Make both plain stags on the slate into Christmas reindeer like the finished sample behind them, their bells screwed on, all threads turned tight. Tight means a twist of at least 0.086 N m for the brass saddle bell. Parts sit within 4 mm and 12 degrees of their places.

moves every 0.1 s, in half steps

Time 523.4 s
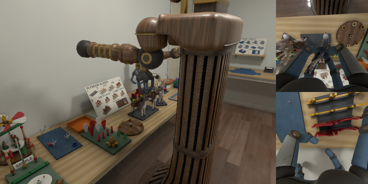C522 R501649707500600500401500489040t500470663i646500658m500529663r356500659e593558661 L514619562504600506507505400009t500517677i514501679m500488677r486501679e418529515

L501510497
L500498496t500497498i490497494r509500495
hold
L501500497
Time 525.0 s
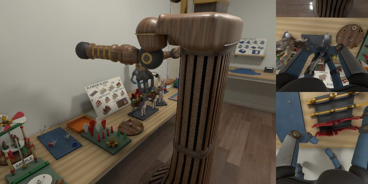C522 R501649707500600500401500489040t500470663i646500658m500529663r356500659e593558661 L514619562509600504512503401008t500517678i513501679m500489677r486501679e417531513

L501510497
L500510496
L500510496
L501510497
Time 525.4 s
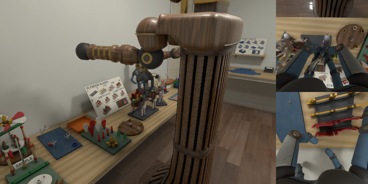C522 R501649707500600500401500489040t500470663i646500658m500529663r356500659e593558661 L514620562509600504512503401008t500517677i513501679m500489677r486501679e417533513

L501498497m500506497
hold
hold
hold
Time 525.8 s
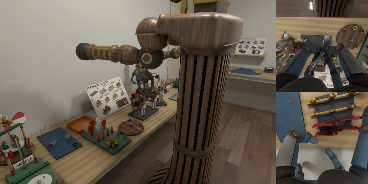C522 R501649707500600500401500489040t500470663i646500658m500529663r356500659e593558661 L514620562509600504512503401008t500517678i513501678m500489677r486501678e417533513

hold
hold
L501496497
L501492497i489496494
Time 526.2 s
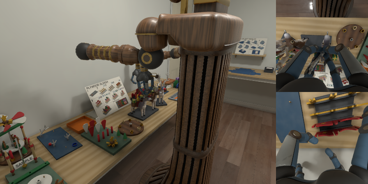C522 R501649707500600500401500489040t500470663i646500658m500529663r356500659e593558661 L514620562509600504512503401008t500517678i513501679m500489677r486501678e417532513

L501492497t500498499
L501492497500502500500
L501494497498514501500i489497494m501507496
L501496497497528499500
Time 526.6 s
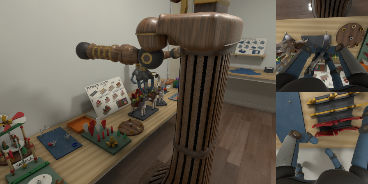C522 R501649707500600500401500489040t500470663i646500658m500529663r356500659e593558661 L515619562509600502505502400009t500517678i514500679m500489677r486501678e417532514

L500498500497534497500
L499500498497536497500
L501500497497536499500r509499496e502498505
L502498499497534499500
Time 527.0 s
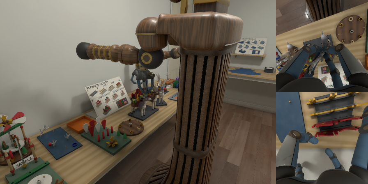C522 R501649707500600500401500489040t500470663i646500658m500529663r356500659e593558661 L515619562510599497477499403009t500517678i514500679m500489677r486501679e417532514

L500498500497534499500
L501498497497536499500r509499495
L502498499497536499500e504500509
L502500499497532497500
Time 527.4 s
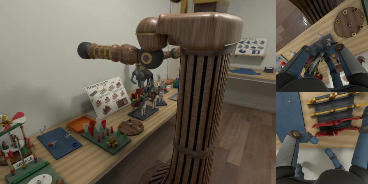C522 R501649707500600500401500489040t500470663i646500658m500529663r356500659e593558661 L515618562510599493455498411009t500517678i514500679m500489677r487501679e419532516

L501500497497518499500
L500498496500506500500m500507496
hold
hold
